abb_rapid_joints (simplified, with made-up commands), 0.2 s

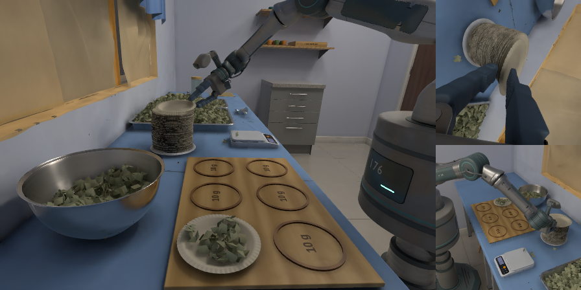R joints 50 64 63 65 62 -28, 663 -438 189, 71 41 -58, 50 29 82, 22. Torso joints 221. Base. Camera 617 531 342, -6 -94 -33, -100 5 3
MoveAbsJ [49.7,63.9,63.4,65.3,62.5,-28.2], v10, fine, tool0;
g_MoveTo 22.0;
Set_torso [220.6];
Set_base [0.0,0.0,0.0];

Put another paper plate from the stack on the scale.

MoveAbsJ [48.9,63.8,63.1,65.6,61.9,-27.6], v60, fine, tool0;
Set_base [0.1,-0.2,0.0];
